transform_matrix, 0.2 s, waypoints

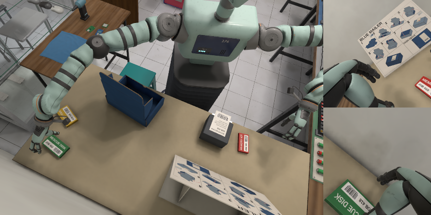R 560 -681 70, 0 0 -100, 85 -53 0, 81, tips 12 -10 103, 17 88 105, 3 90 106. L 462 301 169, 21 -22 -95, -93 25 -26, 53, tips 13 -7 104, 18 -72 106, 3 -72 105. Base. Camera 795 -267 905, -47 5 -88, -5 99 9
right matrix: 0.526 0.850 0.002 0.560 0.850 -0.526 0.004 -0.681 0.005 0.000 -1.000 0.070; gripper: 0.081; thumb: 0.012 -0.010 0.103; index: 0.017 0.088 0.105; middle: 0.003 0.090 0.106
left matrix: -0.298 -0.931 0.209 0.462 -0.943 0.252 -0.219 0.301 0.151 -0.263 -0.953 0.169; gripper: 0.053; thumb: 0.013 -0.007 0.104; index: 0.018 -0.072 0.106; middle: 0.003 -0.072 0.105
base: 0.000 0.000 0.000

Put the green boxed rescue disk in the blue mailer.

right matrix: 0.526 0.850 0.004 0.558 0.850 -0.526 0.003 -0.680 0.005 0.001 -1.000 0.061; gripper: 0.079; thumb: 0.012 -0.006 0.104; index: 0.017 0.083 0.105; middle: 0.003 0.085 0.105
left matrix: -0.298 -0.931 0.211 0.462 -0.942 0.252 -0.219 0.301 0.151 -0.264 -0.953 0.170; gripper: 0.052; thumb: 0.012 -0.007 0.104; index: 0.018 -0.073 0.105
